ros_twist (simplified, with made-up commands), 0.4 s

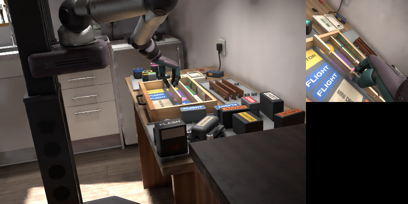R 407 90 835, 1 -4 -100, 100 8 1, 3, tips 15 36 125, 21 54 126, 4 52 125, -12 50 122, -28 49 109. Base. Camera 68 -1181 1195, 19 93 -31, 97 -23 -10

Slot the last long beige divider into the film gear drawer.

twist: {linear: {x: -0.001, y: 0.000, z: -0.008}, angular: {x: 0.02, y: -0.01, z: 0.00}}
gripper: {position: 0.000}
thumb: {thumb_x: 0.009, thumb_y: 0.048, thumb_z: -0.023}
index: {index_x: -0.002, index_y: -0.025, index_z: -0.012}
middle: {middle_x: 0.000, middle_y: -0.012, middle_z: -0.006}
ring: {ring_x: 0.000, ring_y: -0.003, ring_z: -0.002}
little: {little_x: 0.000, little_y: 0.000, little_z: 0.000}
cmd_vel: {linear: {x: 0.000, y: 0.000}, angular: {z: 0.000}}
